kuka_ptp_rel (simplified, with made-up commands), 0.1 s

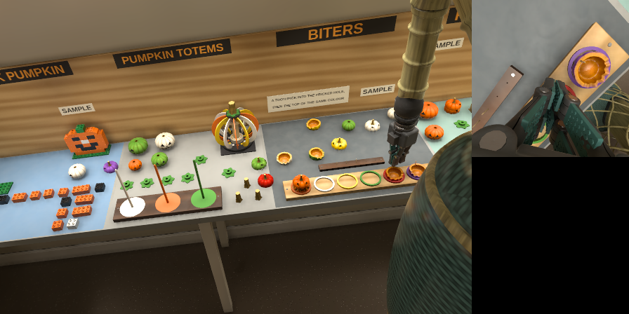R joints 136 13 -17 132 35 -4 43, 492 -395 69, 0 0 -100, -99 17 0, 1. Torso joints 689. Base. Camera -64 557 1054, 65 -37 -67, -58 -81 -12

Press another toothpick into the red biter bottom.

PTP_REL {A1 -0.28, A2 0.21, A3 0.11, A4 -0.15, A5 -0.02, A6 0.19, A7 -0.04}
GRIP(0.0)
